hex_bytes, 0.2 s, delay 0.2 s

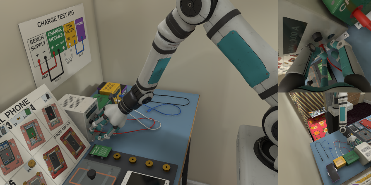R -195 604 754, -75 65 -5, 59 64 -50, 22, tips 0 0 127, 23 -8 146, 17 23 145, -17 23 147, -23 -8 147. Base. Camera 647, -2 50 87, 100 4 0

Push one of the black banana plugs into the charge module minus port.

7E17FB69C800800800DC0800800800800800800800800800800800800800800800800800800
